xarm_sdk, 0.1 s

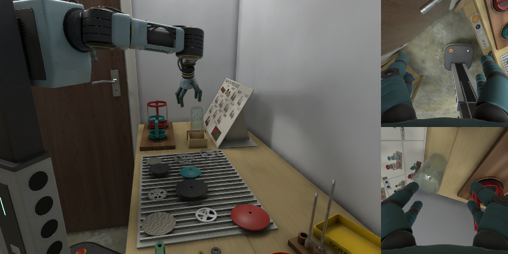R 621 -247 940, 32 12 -94, -76 63 -18, 82, tips 19 -49 131, 19 49 131, -19 50 131, -19 -49 131. L 403 217 1149, 0 0 -100, 0 -100 0, 112, tips 19 66 131, 19 -66 131, -19 -66 131, -19 66 131. Base. Camera -480 -759 1201, 86 40 -32, 42 -91 -1
right.set_servo_cartesian([621.5, -247.3, 940.2, -169.4, 16.7, -126.6])
right.set_gripper_position(627)
right.move_thumb(18.9, -49.4, 131.4)
right.move_index(18.6, 49.2, 131.5)
right.move_middle(-18.6, 49.6, 131.4)
right.move_ring(-18.6, -48.9, 131.5)
left.set_servo_cartesian([403.1, 217.0, 1149.0, 180.0, 0.1, 0.0])
left.set_gripper_position(850)
left.move_thumb(18.6, 66.1, 131.0)
left.move_index(18.6, -66.1, 131.0)
left.move_middle(-18.6, -66.1, 131.0)
left.move_ring(-18.6, 66.1, 131.0)
base.move(0.0, 0.0, 0.0)

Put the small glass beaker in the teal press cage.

right.set_servo_cartesian([652.6, -262.4, 941.0, -175.6, 22.5, -149.5])
right.set_gripper_position(630)
right.move_thumb(18.9, -49.3, 131.4)
right.move_index(18.6, 49.6, 131.4)
right.move_middle(-18.6, 49.4, 131.3)
right.move_ring(-18.6, -49.3, 131.4)
left.set_servo_cartesian([403.2, 217.0, 1148.9, 180.0, 0.2, 0.0])
base.move(-0.1, 0.0, 0.0)
